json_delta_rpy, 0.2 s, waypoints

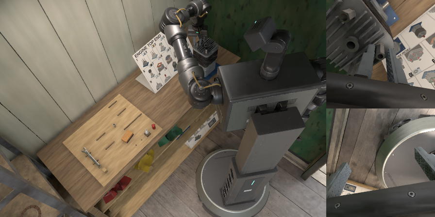R 106 -322 537, 0 0 -100, -97 26 0, 110. L 604 152 1115, 0 0 -100, 29 96 0, 21. Base. Camera -557 420 2332, 52 0 -85, -15 -98 -9

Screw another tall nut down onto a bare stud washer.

{"right": {"position": {"x": 0.2, "y": 0.0, "z": 0.1}}, "left": {"position": {"x": 0.2, "y": -0.1, "z": -0.1}, "rotation": {"roll": 0.0, "pitch": 0.0, "yaw": 13.0}}}
